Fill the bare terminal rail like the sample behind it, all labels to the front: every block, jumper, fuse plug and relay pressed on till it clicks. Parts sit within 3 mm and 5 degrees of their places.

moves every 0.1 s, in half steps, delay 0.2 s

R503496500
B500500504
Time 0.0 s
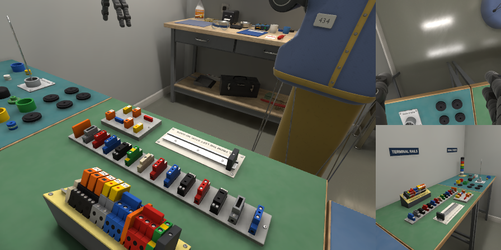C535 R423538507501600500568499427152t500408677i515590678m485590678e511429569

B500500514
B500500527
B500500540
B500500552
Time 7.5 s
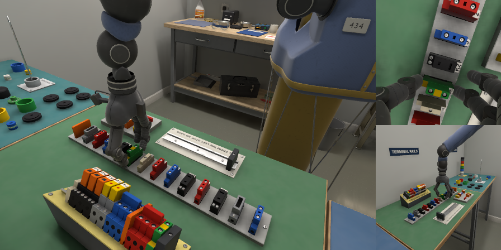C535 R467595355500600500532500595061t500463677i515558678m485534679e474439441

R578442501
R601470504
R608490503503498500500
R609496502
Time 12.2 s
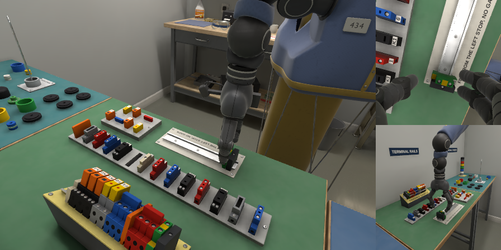C535 R529586352500600500532500595068t500454677i515545678m485545678e486427421

R493508485
R500512497
R504512502
R501516502
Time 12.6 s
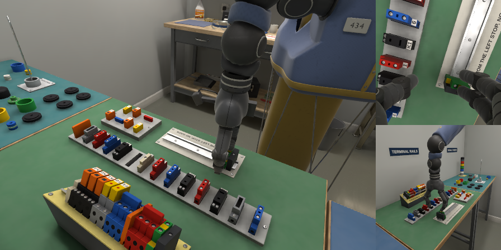C535 R526588347501600500532500595068t500454677i515545678m485545678e487427417

R503518500
R501518502m500500502
R501518502m500500503
hold
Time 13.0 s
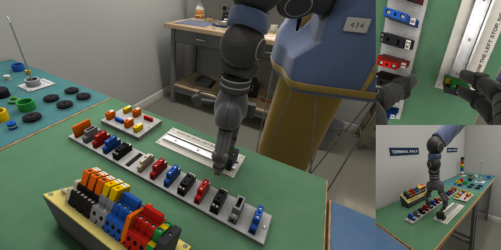C535 R526589347502600502532498595068t500454677i515545678m485544676e487428416

Rm500500504
hold
R503510500t500498500i500502500m500502505
R500480500m500503505
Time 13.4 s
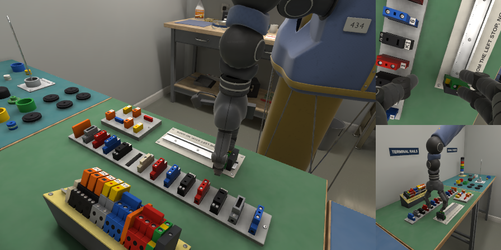C535 R526589347502600503532497595068t500454677i515545678m485545676e487428415

R494452492
R477448468m500501500e494494525
R457464440m500499498e484520500
R444492427e489530473
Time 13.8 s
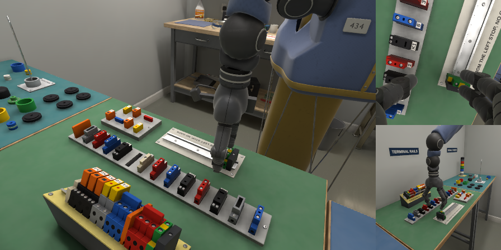C535 R524583345501600501532499595072t500452677i515546678m485548681e487426419

R445514429m500499498e499528457
R463530450m500500499
R484534477
R496522495
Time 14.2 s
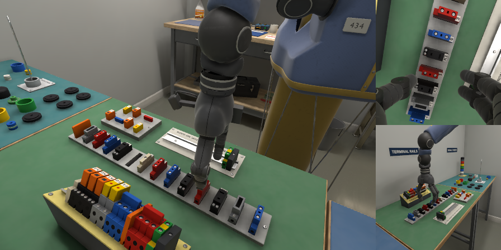C535 R513583330501600501532499595071t500452677i515546678m485546678e486430414

hold
hold
R503498500
hold
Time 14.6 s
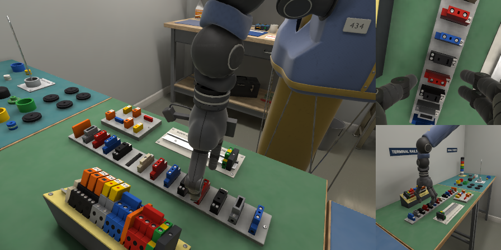C535 R512588328500600500532500595072t500452677i515546678m485546678e486433411

hold
hold
R504498502
hold
hold
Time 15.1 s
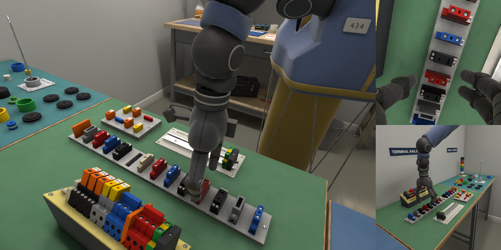C535 R512588328500600500532500595072t500452677i515546678m485546678e486433411

hold
R500518500
R498538501
R498544501501500502500
R500534500
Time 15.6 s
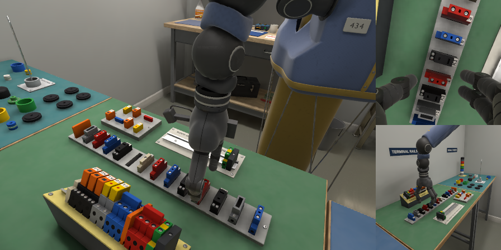C535 R512589328500600500532500595072t500452677i515546678m485546678e486433410

R503518500
hold
hold
hold
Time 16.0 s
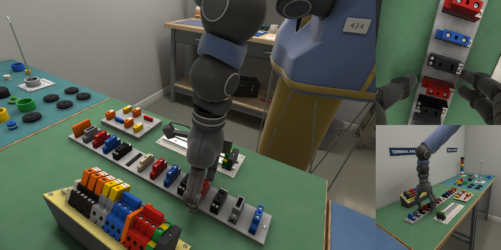C535 R511598328500600501532499595072t500452677i515546678m485546678e486437405

hold
hold
Rt500512500i500512500m500486500
hold
hold
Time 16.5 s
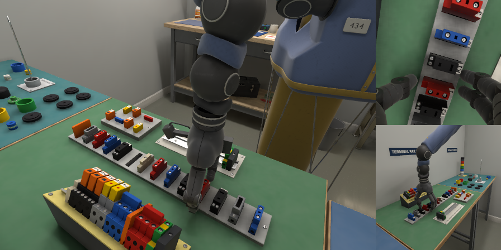C535 R511597328500600500532500595072t500452677i515546678m485546678e486438405

hold
Rt500504499m500494499
Rt500506498m500491498
Rt500508498m500488498
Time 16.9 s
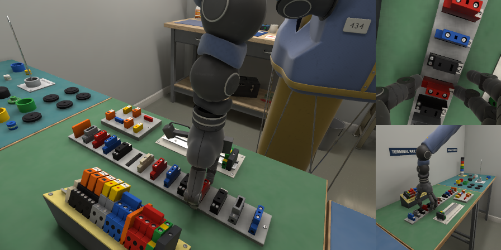C535 R511597328500600500532500595062t500462677i515558678m485536679e486438405

Rt500509497m500486497
Rt500510497m500484496
Rm500482495
hold
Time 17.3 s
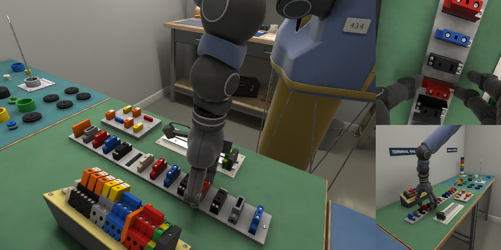C535 R511597328500600500532500595061t500463676i515558678m485535679e486438405

hold
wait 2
R503496503
hold
hold
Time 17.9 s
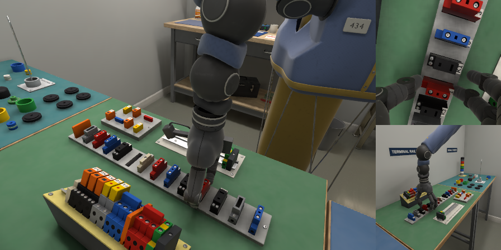C535 R511597328500600500532500595061t500463676i515558678m485534678e486438405

R503496500
hold
R501492502
R503476503
R505454506
R513432520
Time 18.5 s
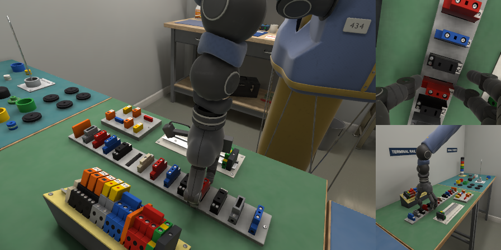C535 R511596328500600500532500595061t500463676i515558678m485534678e486437406

R525422541
R537436568500498500500
R546460586
R552482597
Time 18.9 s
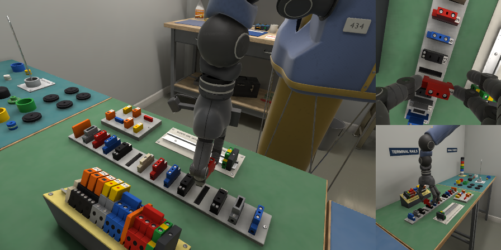C535 R515583334500600500532501595061t500463676i515558678m485534678e486430415

R552500594
R543532579503498500500e476528522
R532560559e475542494
R519566533
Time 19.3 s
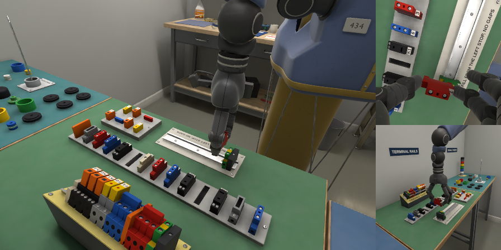C535 R524581353500600499531501595061t500463676i515558678m485534678e483427429

R510554512
R505530503
hold
hold
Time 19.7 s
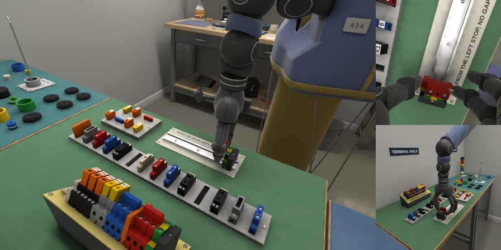C535 R528594359500600501531499595061t500463676i515558678m485534678e480435425

hold
R504498499
R506500495501502502500
R509502495
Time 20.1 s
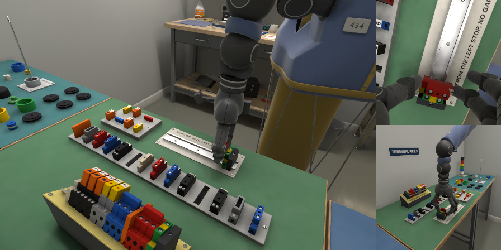C535 R528594360500600500531500595061t500463676i515558678m485534678e479435424

R507504497
R506504501
R503504500
R503502500
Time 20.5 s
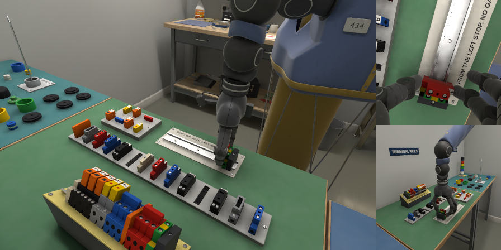C535 R529595358499600501531499595061t500463676i515558678m485534678e481435421

R503502500
hold
hold
hold
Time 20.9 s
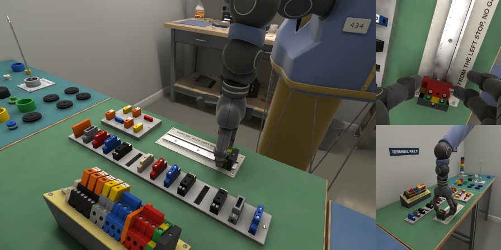C535 R529597358499600501531499595061t500463676i515558678m485534678e481436420

Rt500490500i500487500m500515500
Rt500485500m500523499
Rt500481499m500524499
Rt500493500i500495500m500511499
Rt500503500m500496500
Rt500507501m500490501
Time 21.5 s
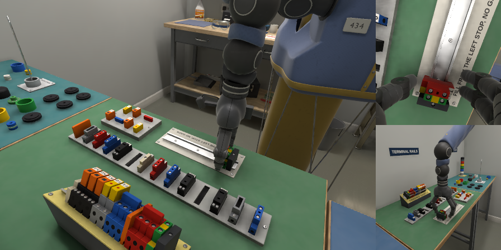C535 R529597358499600501531499595077t500450676i515547678m485552678e481436420

Rt500506501m500491501
Rm500494500
Rm500497500
hold
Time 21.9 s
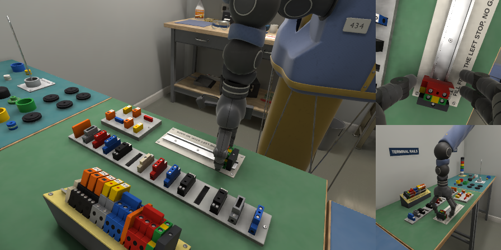C535 R529597358499600501531499595071t500453676i515545678m485548678e481436420

hold
R503480503
R501462502499502498500
R499450496
R494452489
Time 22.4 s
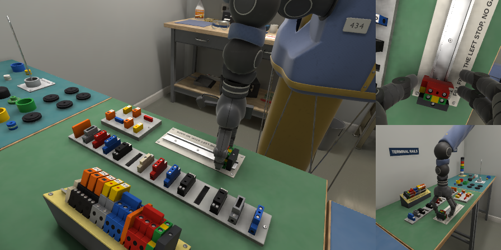C535 R529595358499600501531499595068t500454677i515545678m485545678e481435421

R486466473
R479484458500500500500
R479498458
R485504468
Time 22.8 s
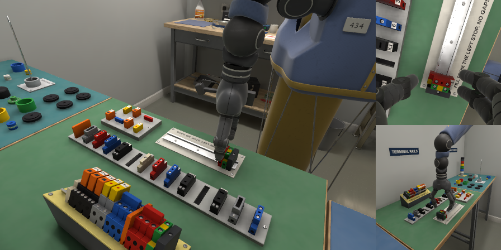C535 R527586355500600500532500595068t500454677i515545678m485545678e482431426

R493508485
R500512497
R504512502
R504514502
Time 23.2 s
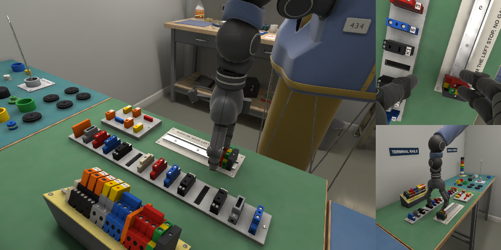C535 R523588348500600501532499595068t500454677i515545678m485545678e483431422

R503516500
R503518500m500501502
Rm500501503
hold
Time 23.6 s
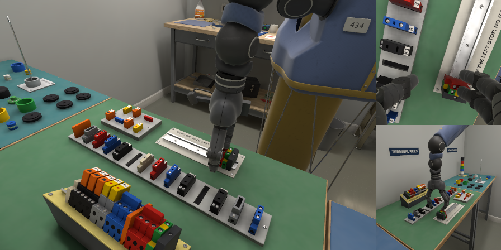C535 R523589349501600502532498595067t500454677i515545678m485544676e483432420

Rm500501504
hold
R503516503m500501505
R503520503
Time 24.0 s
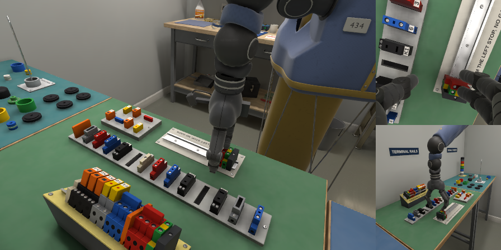C535 R523589348502600503532497595068t500454677i515545678m485544676e483432420

R504524502
R504524502
hold
hold
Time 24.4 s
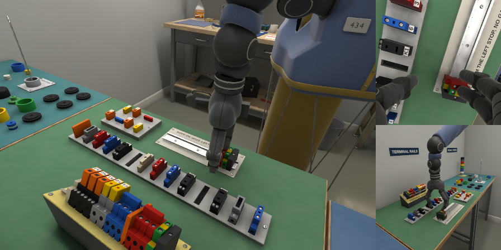C535 R523589348502600504531496595068t500454677i515545678m485544677e483432419

R498486504t500498500i500501500m500504504
R488450507
R463436517491502505500m500502500
R436442526i500501500m500499498
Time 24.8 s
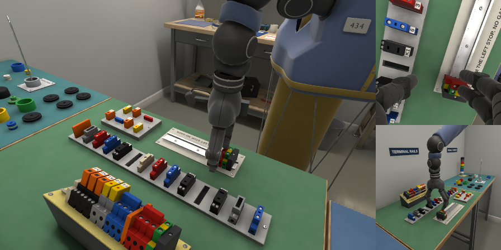C535 R522587348502600503532497595070t500454677i515545678m485547680e483432420

R414464530
R406480529m500499498
R403490529m500500499
R404494528
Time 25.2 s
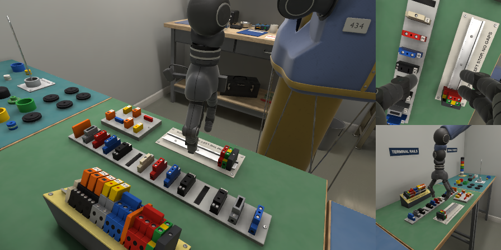C535 R508577353501600499532500595071t500453677i515546678m485546679e479430438

R403496529
R404496531
R403496532
R404498531
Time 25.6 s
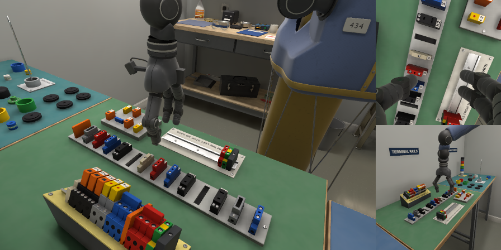C535 R486577359501600499532500595071t500453677i515546678m485546678e475434452

R403498529
R404500531
R404502531
R406508529
